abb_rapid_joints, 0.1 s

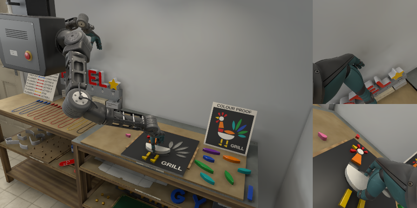R joints -49 26 44 91 82 -43 -61, 172 -640 55, 0 -8 -100, 100 1 0, 30, tips 16 16 124, 16 77 125, 7 45 63, -10 43 56. L joints 82 31 -67 110 53 -98 68, 540 61 481, 0 0 -100, -100 0 0, 96, tips 15 12 123, 21 -106 124, 4 -106 125, -13 -107 122. Torso joints 596. Base. Camera -759 -1003 737, 85 35 -38, 41 -91 7
T_ROB_R: MoveAbsJ [-49.4,25.6,44.2,91.0,82.2,-42.7,-61.3], vmax, fine, tool0;
T_ROB_R: g_MoveTo 29.9;
T_ROB_R: Set_thumb [15.8,16.1,124.2];
T_ROB_R: Set_index [16.2,76.9,125.5];
T_ROB_R: Set_middle [6.6,45.0,62.7];
T_ROB_R: Set_ring [-10.0,42.7,55.7];
T_ROB_L: MoveAbsJ [81.7,31.2,-67.3,109.6,53.0,-98.0,67.9], vmax, fine, tool0;
T_ROB_L: g_MoveTo 96.0;
T_ROB_L: Set_thumb [15.1,12.0,123.1];
T_ROB_L: Set_index [21.1,-105.7,124.2];
T_ROB_L: Set_middle [4.0,-106.2,125.3];
T_ROB_L: Set_ring [-12.5,-106.9,121.6];
Set_torso [595.8];
Set_base [0.0,0.0,0.0];

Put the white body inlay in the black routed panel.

T_ROB_R: MoveAbsJ [-49.2,25.7,43.9,90.7,82.1,-42.5,-61.4], vmax, fine, tool0;
T_ROB_R: g_MoveTo 14.5;
T_ROB_R: Set_thumb [18.2,39.1,119.2];
T_ROB_R: Set_index [18.2,53.0,120.1];
T_ROB_R: Set_middle [6.6,45.0,62.6];
Set_base [0.1,0.1,0.0];
